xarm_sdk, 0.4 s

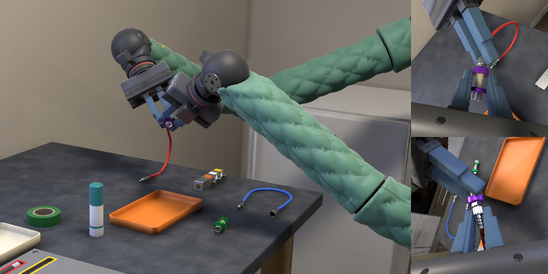R 894 45 1009, -26 74 -62, 88 -8 -47, 13. L 896 86 1016, 35 -72 -60, -81 9 -57, 20. Camera 1172 1429 1352, -25 -93 -26, -97 25 4
right.set_servo_cartesian([893.9, 45.4, 1009.2, -142.9, -38.8, 59.2])
right.set_gripper_position(97)
left.set_servo_cartesian([895.9, 86.1, 1015.5, -136.3, -33.9, -124.1])
left.set_gripper_position(158)

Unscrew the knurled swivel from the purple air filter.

right.set_servo_cartesian([893.9, 44.5, 1010.6, -201.7, -43.2, 99.8])
right.set_gripper_position(0)
left.set_servo_cartesian([896.0, 86.1, 1015.1, -136.7, -33.5, -123.4])
left.set_gripper_position(0)
